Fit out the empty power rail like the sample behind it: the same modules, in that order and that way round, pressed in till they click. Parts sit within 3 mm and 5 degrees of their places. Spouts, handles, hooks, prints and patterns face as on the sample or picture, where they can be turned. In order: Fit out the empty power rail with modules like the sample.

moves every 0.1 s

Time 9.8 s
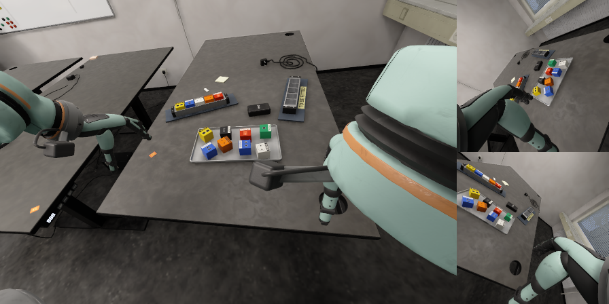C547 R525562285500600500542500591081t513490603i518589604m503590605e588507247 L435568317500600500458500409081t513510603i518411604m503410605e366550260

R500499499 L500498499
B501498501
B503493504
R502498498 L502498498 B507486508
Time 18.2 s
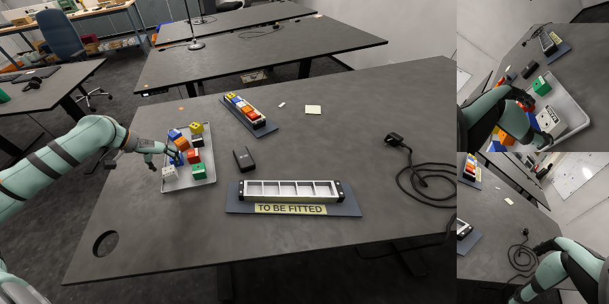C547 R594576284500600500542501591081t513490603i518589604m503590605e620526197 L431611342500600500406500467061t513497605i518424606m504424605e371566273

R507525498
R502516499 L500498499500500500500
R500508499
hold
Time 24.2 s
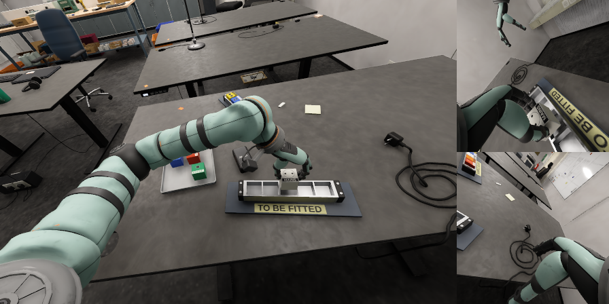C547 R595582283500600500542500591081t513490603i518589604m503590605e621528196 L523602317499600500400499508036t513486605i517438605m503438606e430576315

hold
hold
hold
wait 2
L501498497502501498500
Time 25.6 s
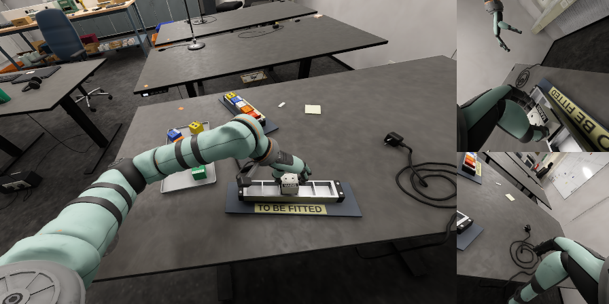C547 R595582283500600500542500591081t513490603i518589604m503590605e621528196 L523607316511599509401510511036t513486605i517438605m503438606e425584311

L495500496
L497500498499500502500
L499501499498500503500m501512495
L501502500497500504500
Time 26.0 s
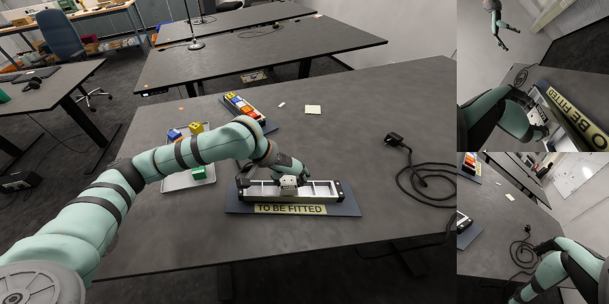C547 R595582283500600500542500591081t513490603i518589604m503590605e621528196 L522608315509599508401508511036t513486605i517438605m503438605e425583311

L502502502496500505500
L502503502496500505500
L502502501497500504500
hold
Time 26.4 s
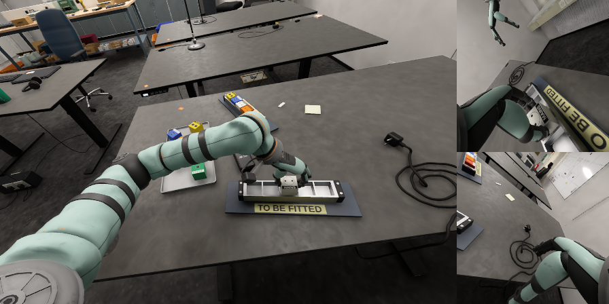C547 R595582283500600500542500591081t513490603i518589604m503590605e621528196 L524609316502600502401502511036t513486605i517438605m504438605e429582313

hold
L499500500
hold
L499501500
L499505500
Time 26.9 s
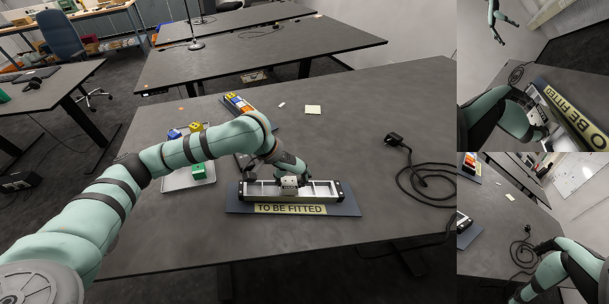C547 R595582283500600500542500591081t513490603i518589604m503590605e621528196 L524610316502600502401502511036t513486605i517438605m504438605e429582313

L499508501
L499510502
L500509502t501469491m500511498
L500510501
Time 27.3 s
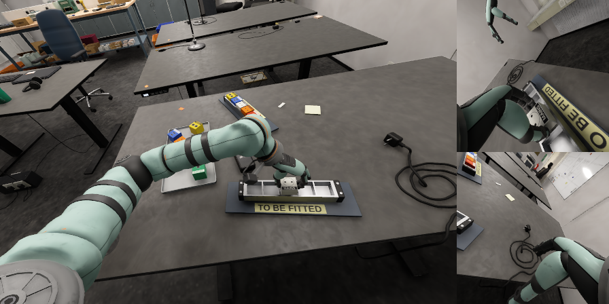C547 R595582283500600500542500591081t513490603i518589604m503590605e621528197 L524612317502600502401502511036t513487604i517439605m504439605e429583313

L500512501
L499513502t502468490
L499513503
L500510502
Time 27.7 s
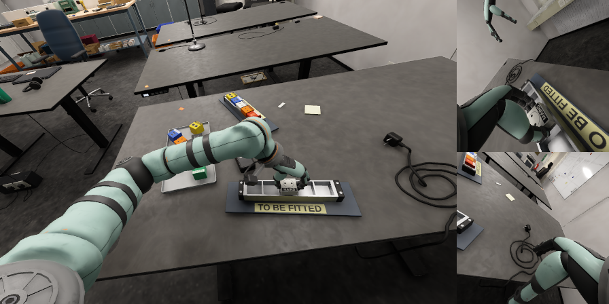C547 R595583284500600500542500591081t513490603i518589604m503590605e621529198 L524614317502600502401502511036t514487604i518439605m504439605e430584313

L499508502
hold
hold
L498502500
L498498499
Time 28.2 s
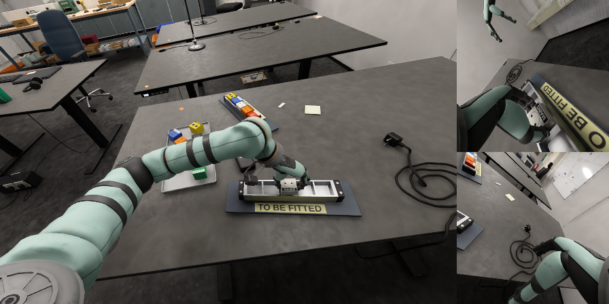C547 R595583284500600500542500591081t513490603i518589604m503590605e621529197 L524614317502600502401501511036t513487604i518439605m504438605e430584313

L498496499
L498495498
hold
hold
